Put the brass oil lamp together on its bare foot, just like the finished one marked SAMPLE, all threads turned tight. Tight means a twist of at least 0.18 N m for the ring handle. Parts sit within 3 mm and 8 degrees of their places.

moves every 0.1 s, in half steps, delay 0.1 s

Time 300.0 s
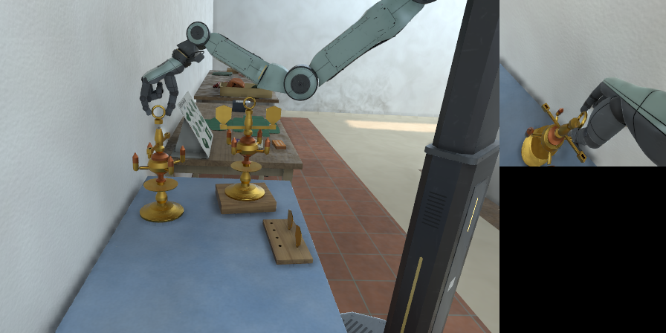C520 R431562529497600499404497471024t520526648i520584649m508554576r486551567e540534530

R500508500
R500508500
R500510500
R500508500
R500504500500508500500
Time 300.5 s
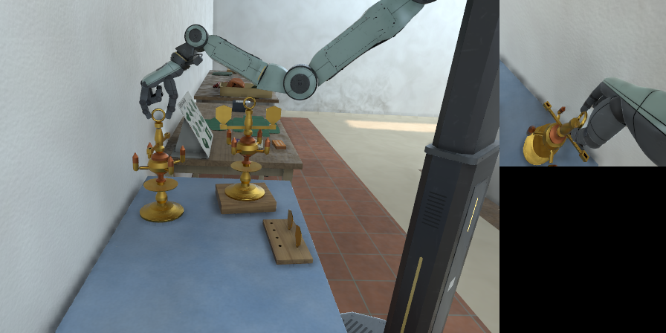C520 R431565529499600500404499471024t520526648i520584649m508554576r486551567e540534530

R500500500500516500500
R500500500500526500500
R500500500500534500500
R500500500500536500500
R500500500500536500500
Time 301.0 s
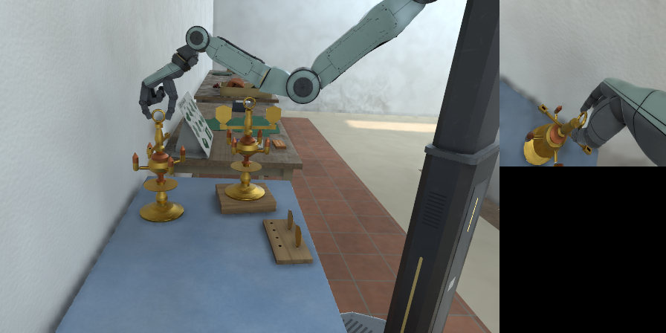C520 R431565529499600500400499497024t519526648i520584649m508554576r486551567e542536526

R500500500500536500500
R500500500502536500500
R500500500502534500500
R500500500500530500500
R500500500500518500500
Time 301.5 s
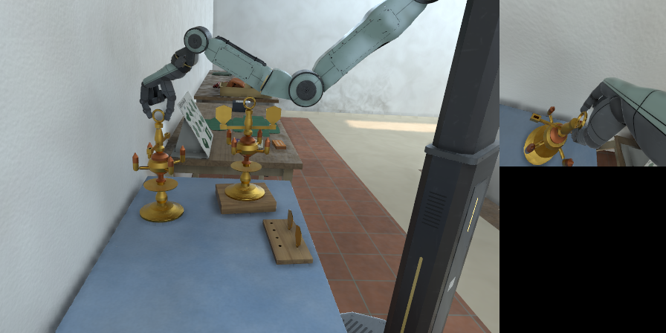C520 R431565529499600500404499529024t519526648i520584649m508554576r486551567e543537521

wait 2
Rt502513498i501488498
Rt501505499i501496499
Rt500499500i500501500
hold
Rt500499500
Ri500501500
Rt500497500i500503500
Rt501494500i500507500m500499504r500499504
